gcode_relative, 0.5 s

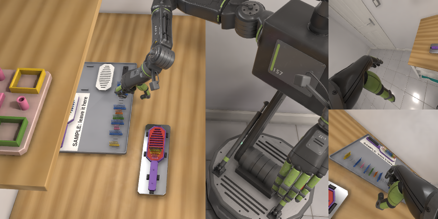R 422 -401 66, 1 0 -100, 66 -75 0, 30, tips 16 15 107, 16 78 108, 6 43 74, -10 41 66, -22 39 59. L 463 200 352, 0 0 -100, -100 0 0, 96, tips 15 12 123, 21 -106 124, 4 -106 125, -13 -107 122, -28 -104 102. Base. Camera 938 278 1087, -43 -44 -79, -70 71 -1

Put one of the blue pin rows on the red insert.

T1 G91 G1 X-43.9 Y-106.6 Z-12.7 A0.0 B0.0 C0.0 S30.7
T2 G91 G1 X-0.3 Y-0.6 Z0.2
